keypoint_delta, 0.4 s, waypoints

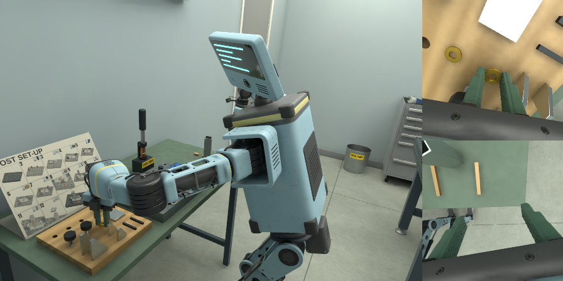R 176 512 1613, -13 99 4, 31 0 95, 81. L -356 688 907, 0 100 0, 97 0 -24, 23. Base. Camera 719, 2 35 94, 100 -6 0

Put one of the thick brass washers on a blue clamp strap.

R500500500 L522445545478500506522500496 B500500500
